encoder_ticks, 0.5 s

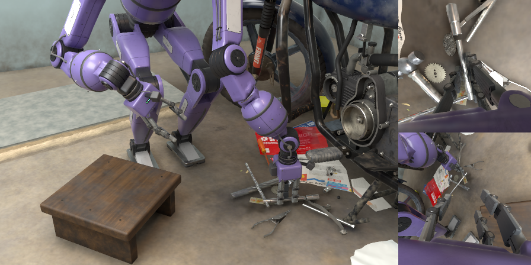R joints 20 25 3 129 -121 82 5, 393 -91 371, 9 67 -74, 26 -73 -63, 64. L joints 88 -4 123 59 128 37 10, 476 307 37, -2 10 -99, 96 -29 -5, 16. Torso joints 74. Camera 1525 -490 998, -81 35 -48, 39 92 0
2276,2331,2088,3514,667,2979,2100,64,3049,2002,3444,2725,3504,2470,2159,16,74

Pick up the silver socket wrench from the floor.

2275,2330,2086,3513,666,2978,2099,64,3137,1927,3461,2964,3634,2672,2015,0,74
